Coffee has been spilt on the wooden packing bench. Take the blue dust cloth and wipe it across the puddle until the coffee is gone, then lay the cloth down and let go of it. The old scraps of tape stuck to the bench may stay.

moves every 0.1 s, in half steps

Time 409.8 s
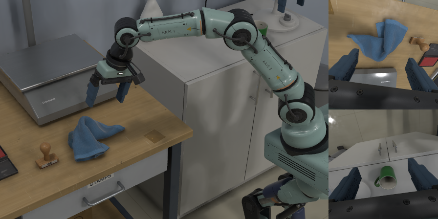C536 R626720724500600500419500441094e680658672 L464725573471596497423475441094e556668581

done
